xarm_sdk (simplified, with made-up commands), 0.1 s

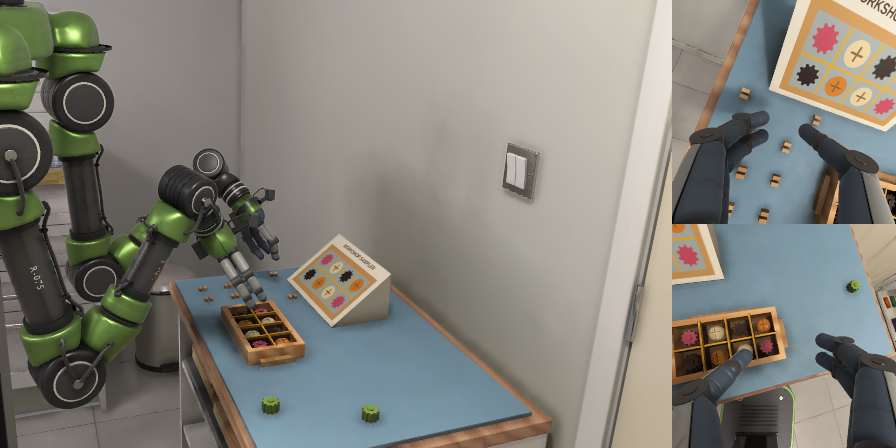R 432 -29 152, 52 -9 -85, 16 -97 19, 69, tips 0 -44 145, 12 42 147, -12 43 147. L 469 314 100, 43 10 -89, 51 -85 15, 32, tips 0 25 145, 12 -24 146, -12 -24 147. Base. Camera 441 -1228 683, 11 94 -31, 99 -10 5
right.set_servo_cartesian([431.7, -28.7, 151.7, 167.1, -29.7, 15.6])
right.set_gripper_position(467)
right.move_thumb(0.0, -43.9, 145.4)
right.move_index(11.5, 42.4, 146.7)
right.move_middle(-11.5, 42.6, 146.8)
left.set_servo_cartesian([468.5, 314.4, 99.9, 170.4, -24.8, 35.3])
left.set_gripper_position(216)
left.move_thumb(0.0, 24.9, 145.4)
left.move_index(11.5, -24.2, 146.2)
left.move_middle(-11.5, -24.2, 146.9)
base.move(0.0, 0.0, 0.0)

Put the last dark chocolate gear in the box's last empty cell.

finish()
